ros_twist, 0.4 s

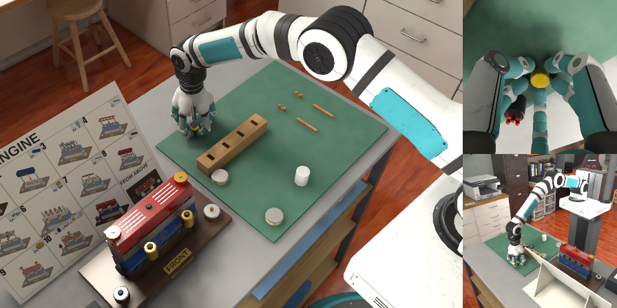R 739 111 23, 0 0 -100, 100 1 0, 31, tips 0 -24 146, 22 -7 146, 14 19 146, -13 19 147, -22 -7 147. Base. Camera 43 588 951, 47 -41 -78, -65 -76 1

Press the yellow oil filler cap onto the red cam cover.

twist: {linear: {x: 0.001, y: 0.000, z: -0.001}, angular: {x: 0.00, y: 0.00, z: 0.00}}
gripper: {position: 0.006}
thumb: {thumb_x: 0.000, thumb_y: 0.016, thumb_z: 0.000}
index: {index_x: -0.016, index_y: 0.006, index_z: 0.000}
middle: {middle_x: -0.010, middle_y: -0.013, middle_z: 0.000}
ring: {ring_x: 0.012, ring_y: -0.016, ring_z: 0.001}
little: {little_x: 0.018, little_y: 0.007, little_z: 0.000}
cmd_vel: {linear: {x: 0.000, y: 0.000}, angular: {z: 0.000}}
